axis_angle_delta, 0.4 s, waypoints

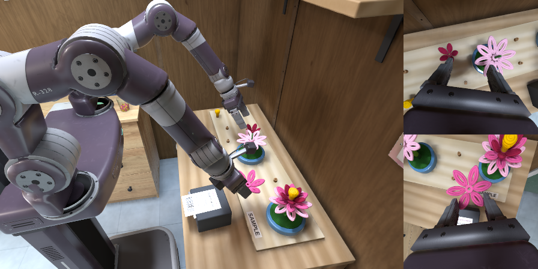R 482 -170 158, 45 15 -88, 33 -94 0, 57. L 617 155 147, 43 -23 -87, -46 -89 0, 80. Base. Camera 314 -562 699, 13 76 -63, 98 -21 -5

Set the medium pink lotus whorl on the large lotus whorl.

right position: 4.1 11.2 2.6; rotation: 0.03 0.02 1.00 16.3; gripper: 5.1
left position: 6.4 5.2 -4.1; rotation: -0.35 -0.87 -0.34 2.2
base: 0.0 0.0 0.0
